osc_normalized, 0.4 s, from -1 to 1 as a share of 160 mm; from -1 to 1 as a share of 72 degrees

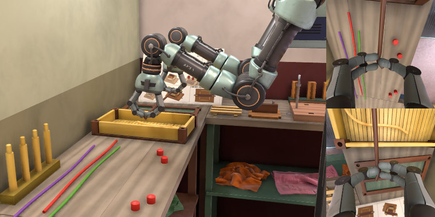R 527 -192 931, 13 3 -99, 99 0 13, 0, tips 0 -12 129, 12 4 132, -12 5 131. L 524 191 931, 13 0 -99, -99 0 -13, 0, tips 0 4 129, 12 -13 130, -12 -12 130. Base. Camera 192 1342 1278, 22 -94 -26, -97 -23 0

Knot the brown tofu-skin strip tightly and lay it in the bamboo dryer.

[0.000, 0.000, 0.000, 0.000, 0.000, 0.000, 1.00, 0.000, 0.000, 0.000, 0.000, 0.000, 0.000, 0.000, 0.000, 0.000, 0.000, 0.000, 0.000, 0.000, 0.000, 0.000, 1.00, 0.000, 0.000, 0.000, 0.000, 0.000, 0.000, 0.000, 0.000, 0.000, 0.035, -0.275, -0.001]
